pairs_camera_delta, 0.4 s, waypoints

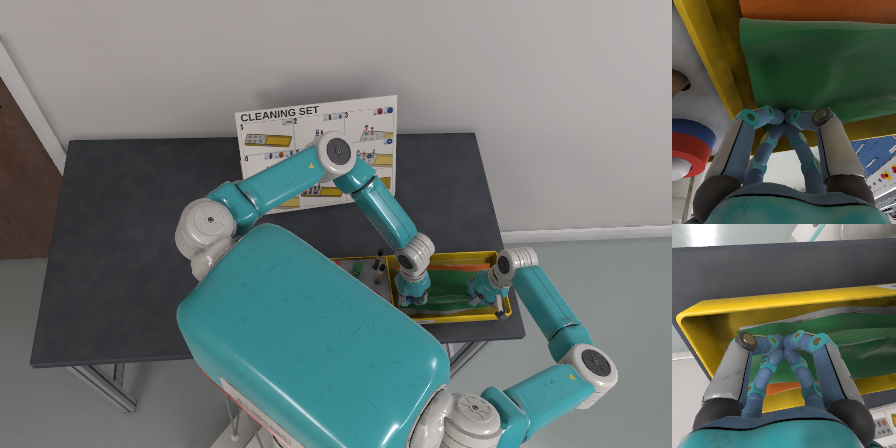R 359 189 1443, -22 48 85, -71 -67 20, 2, tips 0 -9 120, 8 0 120, 0 7 120, -7 0 119. L 190 189 1428, 7 60 80, 68 -62 40, 4, tips 0 10 121, 9 0 121, 0 -7 120, -6 0 120. Base. Camera 2167, 8 -48 -87

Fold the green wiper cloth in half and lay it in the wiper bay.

R: position x=+0 y=+0 z=+0 grip=+22 thumb thumb_x=+0 thumb_y=-10 thumb_z=+3 index index_x=+11 index_y=+0 index_z=+3 middle middle_x=+0 middle_y=+13 middle_z=+3 ring ring_x=-12 ring_y=+0 ring_z=+4 | L: position x=+0 y=+0 z=+0 rotation rx=+0.3 ry=+0.2 rz=-0.1 grip=+21 thumb thumb_x=+0 thumb_y=+9 thumb_z=+2 index index_x=+10 index_y=+0 index_z=+2 middle middle_x=+0 middle_y=-13 middle_z=+4 ring ring_x=-13 ring_y=+0 ring_z=+4 | base forward=+0 left=+0 turn_left=+0.0
